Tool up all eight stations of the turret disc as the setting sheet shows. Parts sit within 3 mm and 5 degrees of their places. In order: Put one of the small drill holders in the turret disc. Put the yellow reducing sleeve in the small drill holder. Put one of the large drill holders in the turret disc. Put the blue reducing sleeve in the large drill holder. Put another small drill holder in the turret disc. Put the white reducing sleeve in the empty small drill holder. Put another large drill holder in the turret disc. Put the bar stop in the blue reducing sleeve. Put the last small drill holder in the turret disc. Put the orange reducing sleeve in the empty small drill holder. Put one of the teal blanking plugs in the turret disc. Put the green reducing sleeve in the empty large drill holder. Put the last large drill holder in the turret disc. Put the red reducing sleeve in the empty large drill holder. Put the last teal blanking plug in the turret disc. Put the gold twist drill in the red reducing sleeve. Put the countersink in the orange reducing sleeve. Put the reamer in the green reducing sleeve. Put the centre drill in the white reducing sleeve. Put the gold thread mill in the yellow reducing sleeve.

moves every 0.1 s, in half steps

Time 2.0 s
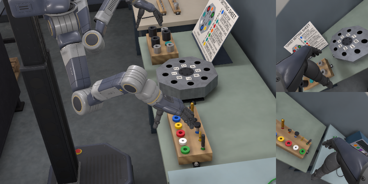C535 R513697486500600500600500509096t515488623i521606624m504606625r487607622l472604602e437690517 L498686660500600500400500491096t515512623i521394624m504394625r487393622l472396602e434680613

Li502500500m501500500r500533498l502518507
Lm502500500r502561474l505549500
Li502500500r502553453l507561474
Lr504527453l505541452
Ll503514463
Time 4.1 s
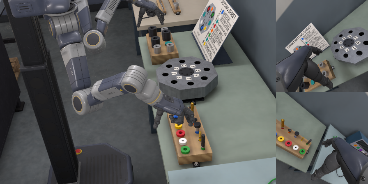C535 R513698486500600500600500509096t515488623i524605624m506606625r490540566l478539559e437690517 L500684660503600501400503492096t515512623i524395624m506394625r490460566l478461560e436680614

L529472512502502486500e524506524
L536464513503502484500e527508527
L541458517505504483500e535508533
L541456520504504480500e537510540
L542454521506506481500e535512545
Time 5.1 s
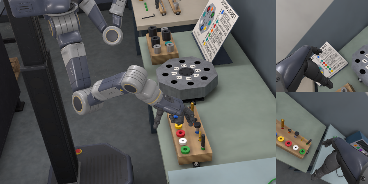C535 R513698486500600500600500509096t515488623i524605624m506606625r490540566l478539559e437690517 L525661670534593511406534505096t515512623i524395624m506394625r490460566l478461560e455686639

L531476519511512491500e518512577
L527488518512512495500e511514579
L522502517511512499500e504514581
L518512519509512502500e498512581
L514524520507510507500e489512579
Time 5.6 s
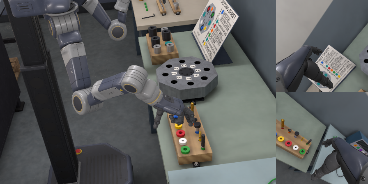C535 R513698486500600500600500509096t515488623i524605624m506606625r490540566l478539559e437690517 L533659674538591517408534520096t515512623i524395624m506394625r490460566l478461560e458689660

L508536521508510509500e483512576
L501546523505510512500e479510572
L496554523501510517500e476508567
L493560523500508518500e471506563
L487564523497506519500e468506557
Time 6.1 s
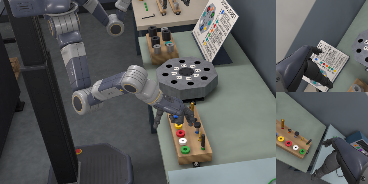C535 R513697486500600500600500509096t515488623i524605624m506606625r490540566l478539559e437690517 L533673680526595518406520529096t515512623i524395624m506394625r490460566l478461560e452691680

L482564524496504520500e466506550
L479562521494502519500e467504543
L476560519493502517500e467504537
L474556517493502517500e469504532
L474550514494500516500e472502526
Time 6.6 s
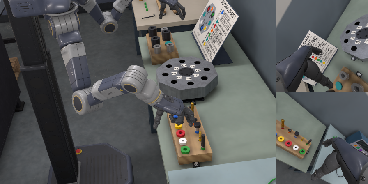C535 R513697486500600500600500509096t515488623i524605624m506606625r490540566l478539559e437690517 L527690685509599512405505531096t515512623i524395624m506394625r490460566l478461560e442693691

L475544513494500513500e474502523
L479536511492500512500e478502518
L482528508495500509500e485500514
L485520505496500507500e489500509
L490512502e495500506
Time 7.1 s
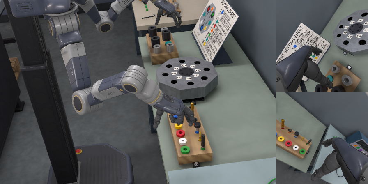C535 R513697486500600500600500509096t515488623i524605624m506606625r490540566l478539559e437690517 L522700687499600507405496531096t515512623i524395624m506394625r490460566l478461560e437693696

L496504502e499498501
hold
L499498501500500500500
hold
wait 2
L496498502
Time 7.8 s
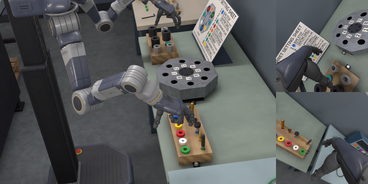C535 R513697486500600500600500509096t515488623i524605624m506606625r490540566l478539559e437690517 L521701687498600507405496531096t515512623i524395624m506394625r490460566l478461560e436693696

hold
L496498502
hold
hold
R501510520500498500500t500502501i500497501m500498500 L500512503t500498501i500503501m500502500
R504524541500494500500t500510501i500487501m500490500 L502526504499500499500t500490501i500513501m500510500
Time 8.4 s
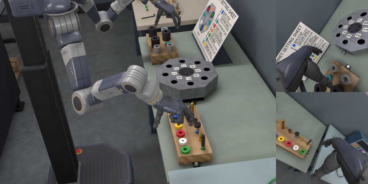C535 R514698487500600500600500509096t515488623i524605625m506606625r490540566l478539559e437690518 L521701688498600507405496531096t515512623i524395625m506394625r490460566l478461560e436694696

R507538562500486500500t500511501i500486501m500488500 L502542507496502499500t500489501i500514501m500512500
R509548577500480500500t500513501i500489500m500488500 L505552510496502499500t500487501i500511500m500512500
R511552584500474500500t500512500i500490500m500488500 L505560510496502499500t500488500i500510500m500512500
R510554586500470500500t500512500i500489500m500488500 L506564508496502499500t500488500i500511500m500512500
R510554586500468500500t500511500i500490500m500488500 L506562508494502498500t500489500i500510500m500512500
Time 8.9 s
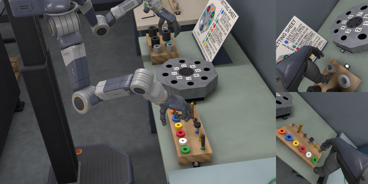C535 R517712508499600500596501529062t515508625i524583626m506586625r490540566l478539559e434697528 L523716689498600503405498533062t515492625i524417626m506414625r490460566l478461560e431697692

R511554584501468499500t500511500i500489500m500488500 L505554507t500495500i500501500m500502500r500500499
R511556582501470499500t500510500i500495500m500495500 L503538505497502497500t501483498i499507499m500508498r500500497l501500498
R511558579500474500500t500502500i500495500m500495500 L502526504t500497500i500502500m500503500r500501500l501500500
R509560569500478500500t500503500m500497500 L499512504t500491499i499508499m500507499r500500499l500500499
R505558555500482500500t500502499i500496499 L499502501t499505501i500499500m500499501r500500501l500500501
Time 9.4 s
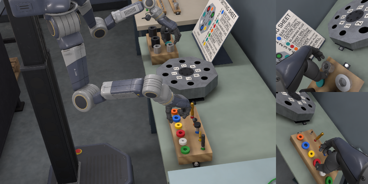C535 R520728529499600500584501554040t515519625i524573626m506574625r490540566l478539559e432701537 L524726691500600500406500534040t515479624i523425625m506424625r490460565l479461559e429699690

R502548534500490497500t500511498i499494499m500495499r500501498l501500498
R500534516500496497500t500501500i500501500m500499500r500501500l501500500 Lt500506500
R499518504
R499504499500500500500r500500501 Li500499500
Rl500500501
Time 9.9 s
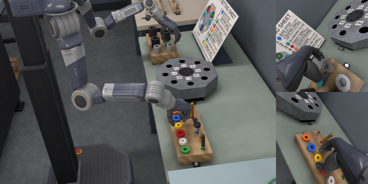C535 R521736534500600500582500558036t515522624i524572625m506572625r490540566l479539559e431702540 L525726691500600500406500534047t515484624i523423625m506422625r490460566l479461560e429699690

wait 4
R497498500
hold
R497498500
hold
hold
R499508501 L497516500
R499520501 L497534500
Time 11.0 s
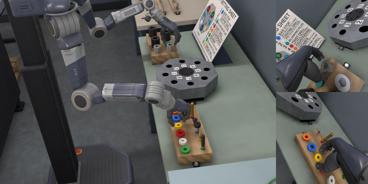C535 R521737534500600500582500558036t515521624i524573625m506572625r490540566l479539560e431702540 L524729691500600500406500534047t515484624i523422625m506422625r490460566l479461560e429699689

R499524501 L499536501
R500518500 L499528501
R497510500 L497516500
hold
hold
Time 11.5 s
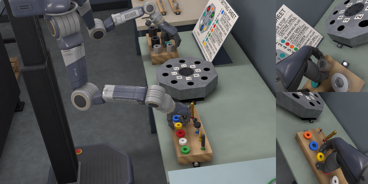C535 R521741534500600500582500558036t515521624i524573625m506572625r490540566l479539560e430702541 L524734691500600500406500534047t515484624i523422625m506422625r490460566l479461560e427700688

R500498500
L499500501t500496500i500504500m500504500
Lt500495500i500505500m500505500
L500502500t500495500i500505500m500505500
Lt500496500i500505500m500505500
Lt500496500i500499500m500505500
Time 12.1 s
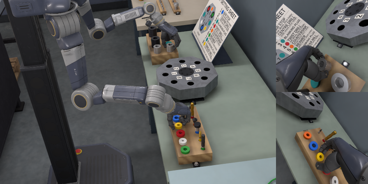C535 R521741534500600500582500558036t515521624i524573625m506572625r490540566l479539560e430702541 L525735691500600500406500534037t515480624i524427625m506428626r490460566l479461560e427700688

Lt500495499i500503499m500503499
Lt501480495i499510498m500509497r500500498l500500498
Lt503467489i498517496m500515494r500500497l501500497
Lt502473492i499513497m500513495r500500497
Lt503472492i499515497m500514495r500500497l501499497
Lt503472491r500500497
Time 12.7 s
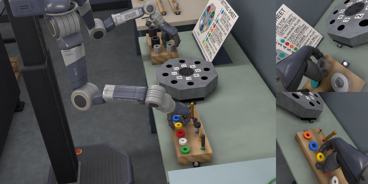C535 R521741534500600500582500558036t515521624i524573625m506572625r490540566l479539560e430702541 L525735691500600500406500534033t515478624i524429625m506430625r490460562l479461556e427700688

Lt503471491m499515495r500500497l500500498
Lt503470490i497515496r500500497l500500498
L497496500t503469489i497516495m500515494l500500498
L497480500t503468489m500515494r500499498l500499498
L497458500t504466488i498518495m500517493r500499498l500499498
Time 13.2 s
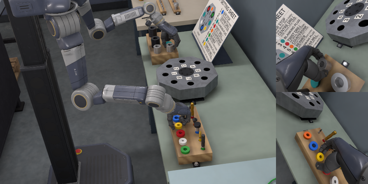C535 R521741534500600500582500558036t515521624i524573625m506572625r490540566l479539560e430702541 L524734691500600500406500534033t515477624i523429625m506430625r490460558l479460553e427700688

L499426501t504462485i498520494m499518492
L499400499r499499499l500499499e523482531
L498402487e525482530
L498422472r500499499e524486518
L498444442e520492502
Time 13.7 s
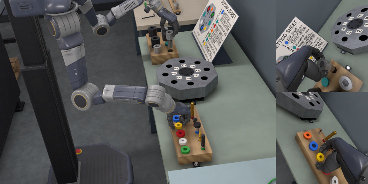C535 R521741534500600500582500558036t515521624i524573625m506572625r490540566l479539560e430703541 L524713688500600500406500534033t515477624i524429625m505430625r490458556l478459551e432696693

L498458415e518498489
L496472398m501518493r499499499e516502482
L498482394e517502481
L495488394e517502481
L496490395e520500480
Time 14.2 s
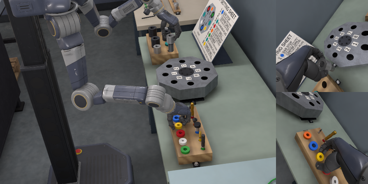C535 R521741534500600500582500558036t515521624i524573625m506572625r490540566l479539560e430702541 L524707662500600500406500534033t515477624i524429625m506430625r490457556l478458551e437697688

L496492395e526496480
L496492395e530494478
L496492395e534492477
L496492395e540488476
L496492398e541486472
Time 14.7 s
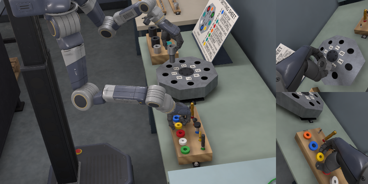C535 R521741534500600500582500558036t515521624i524573625m506572625r490540566l479539560e430702541 L523706632500600500406500534033t515477624i524429625m506430625r489457556l478458551e445695681

L496496398e542486468
L495504400e537486464
L497510407e532486464
L497518434e518492473
L496524462e502500486
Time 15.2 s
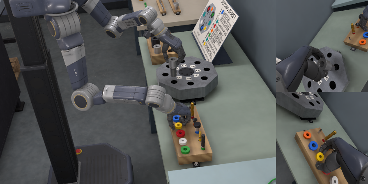C535 R521741534500600500582500558036t515521624i524573625m506572625r490540566l479539560e430702541 L523710607500600501406500534033t515477624i524429625m506430625r489457556l478458551e454691672

L496516486e497502495
Le499502501
hold
hold
R499502499t500504500i500495500m500496500 L497506503497500500500
